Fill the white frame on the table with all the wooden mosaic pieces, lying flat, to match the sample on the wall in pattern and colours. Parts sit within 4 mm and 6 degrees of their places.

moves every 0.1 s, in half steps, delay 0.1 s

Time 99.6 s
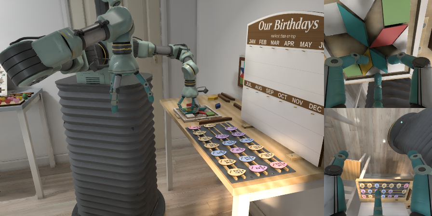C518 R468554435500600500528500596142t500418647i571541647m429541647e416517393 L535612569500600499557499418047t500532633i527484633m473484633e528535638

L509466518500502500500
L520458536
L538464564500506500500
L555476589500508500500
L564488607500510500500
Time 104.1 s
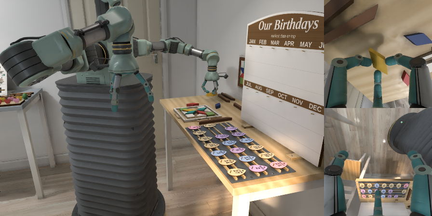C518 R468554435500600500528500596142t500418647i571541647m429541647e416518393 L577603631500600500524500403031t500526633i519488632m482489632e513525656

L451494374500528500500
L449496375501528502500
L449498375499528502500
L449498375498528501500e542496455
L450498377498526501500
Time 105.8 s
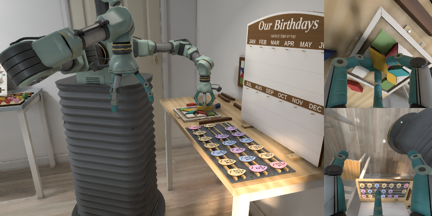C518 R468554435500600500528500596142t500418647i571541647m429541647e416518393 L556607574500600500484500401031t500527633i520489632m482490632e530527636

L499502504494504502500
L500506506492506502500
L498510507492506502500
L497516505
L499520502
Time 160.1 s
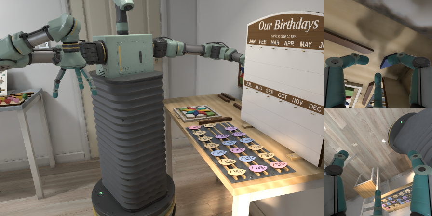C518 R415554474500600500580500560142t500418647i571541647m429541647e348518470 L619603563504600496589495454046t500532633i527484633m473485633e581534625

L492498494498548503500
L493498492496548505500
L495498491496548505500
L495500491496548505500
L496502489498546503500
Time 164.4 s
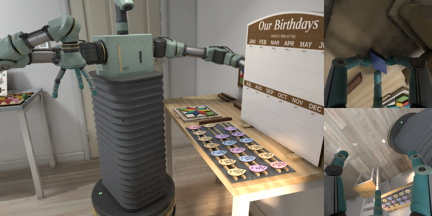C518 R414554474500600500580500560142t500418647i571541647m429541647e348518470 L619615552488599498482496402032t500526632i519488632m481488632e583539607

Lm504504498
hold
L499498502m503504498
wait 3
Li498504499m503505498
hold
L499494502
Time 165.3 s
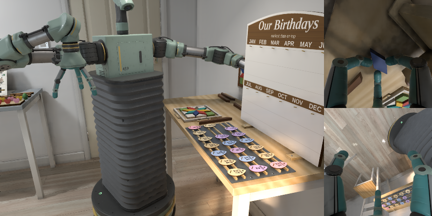C518 R414554474500600500580500560142t500418647i571541647m429541647e348518470 L619615552488599498482496402031t500527632i518488632m481488632e583539607

L499490502
L495478503500496500500
L491462505498490499500
L478454515497474500500
L462452529496452502500
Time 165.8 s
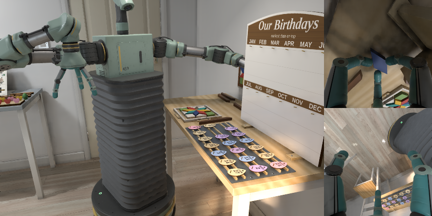C518 R415554474500600500580500560142t500418647i571541647m429541647e348518470 L618612552489599497484496401031t500527633i519489633m482489632e583538608

L445460541495434503500
L434468545493424505500
L427478547497428508500
L424486544498436509500
L421492539501448508500
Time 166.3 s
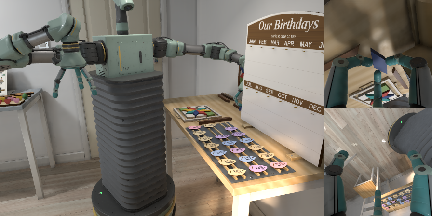C518 R414554474500600500580500560142t500418647i571541647m429541647e348518470 L608605559490599489528492404031t500527633i519489633m482489632e581534627

L418496532504460508500m502505498
L415498524503468505500
L409500515503474502500
L404500506503476500500
L397498498502476497500
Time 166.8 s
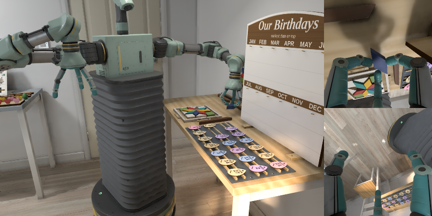C518 R415554474500600500580500560142t500418647i571541647m429541647e348518470 L590604565490599487557495418031t500527633i518489632m481489632e577533640

L392496491502476497500
L386498486502474497500e506502482
L390498484502476497500e510510472
L403498484502478497500e512514466
L426498487503482500500e510518465
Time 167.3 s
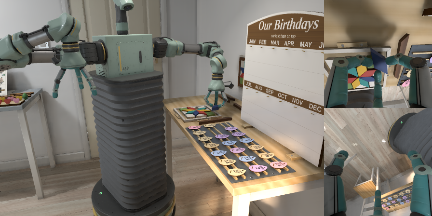C518 R414554474500600500580500560142t500418647i571541647m429541647e348518470 L567604563495599488570495429031t500527633i518489632m481489632e577533639

L449498490503488500500
L471498495502492501500
L486498499
hold
hold
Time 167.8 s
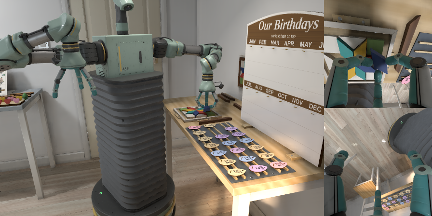C518 R414554474500600500580500560142t500418647i571541647m429541647e348518470 L556604561496599489577496436031t500527633i518489632m481489632e579536634

hold
B499499501
B494495511
B485487528
B476478546
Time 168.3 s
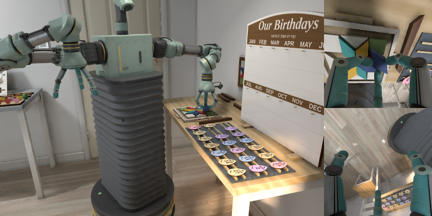C518 R416554473500600500578500562142t500418647i571541647m429541647e348518470 L555605564496599489578496438031t500527633i518489632m481489632e577536636

B471473556
L490492502t500494497i499504499 B471473556
B476478546
B485486529
hold
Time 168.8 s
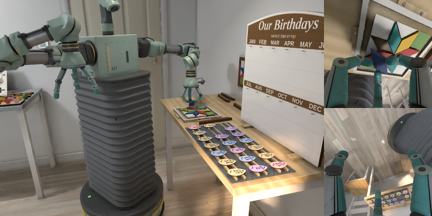C518 R415554473501600500566500575142t500418647i571541647m429541647e352518457 L537603587499599488588495452031t500527633i518489633m481489632e548536661

hold
hold
hold
hold
hold
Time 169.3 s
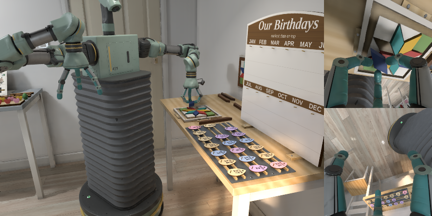C518 R417554472500600500565500576142t500418647i571541647m429541647e353518455 L538605587498599488588496453031t500527633i518489633m481489632e545536663

hold
hold
hold
hold
hold
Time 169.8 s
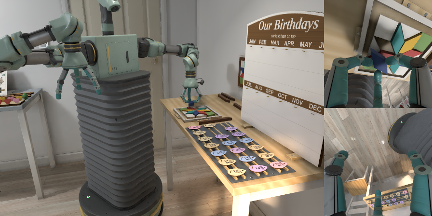C518 R417554472500600500566500576142t500418647i571541647m429541647e353518456 L537604587498599488588496453031t500527633i518489633m481489632e545536663

hold
L501496502500496500500
L506496501500492500500
L513494500500484500500
L519492497500478500500
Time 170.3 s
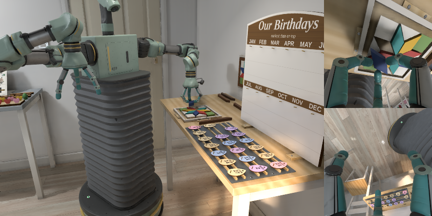C518 R417554472500600500566500576142t500418647i571541647m429541647e353518456 L538604587499599488589496456031t500527633i518489633m481489632e545536663

L527490495499468498500
L532490494499462498500
L530500496500464497500
L524510498500470500500
L514520498500482500500
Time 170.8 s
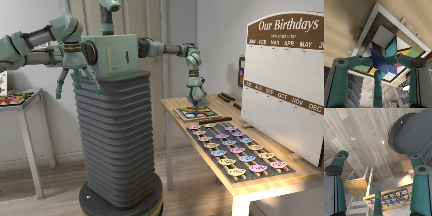C518 R417554472500600500566500576142t500418647i571541647m429541647e353518456 L544603586502599488597495478031t500527633i518489633m481489632e545536663

L506522501500490500500
hold
L498506501
hold
hold
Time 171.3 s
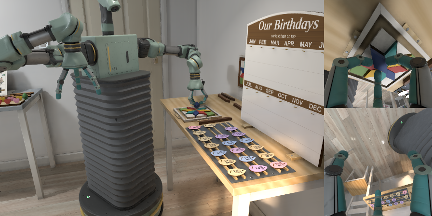C518 R417554472500600500566500576142t500418647i571541647m429541647e353518456 L545607586503599488599496484031t500527633i518489633m481489632e545538662

hold
L500500503497500497500
L498504504495498494500
L498510504494496492500
L497514503494496492500
L497518503
L498520501
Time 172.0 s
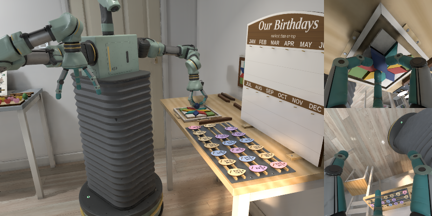C518 R417554473500600500566500576142t500418647i571541647m429541647e353518456 L546609586506599486599492486031t500527633i518489633m481489632e544538664

L499518498
L496514495
hold
hold
hold
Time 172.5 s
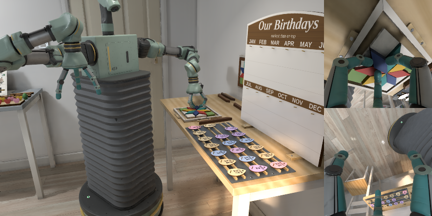C518 R417554472500600500566500576142t500418647i571541647m429541647e353518456 L545612585507599485599490486031t500527633i518489633m481489632e544540663

Lt500495498i499503499m501503499
Lt500498500i500501500m500501500
Lt500501500i501500500m499500500
Lt500502500i502499500m498499500
Lt500504500i503498500m497498500
Lt500506500i507495500m493496500
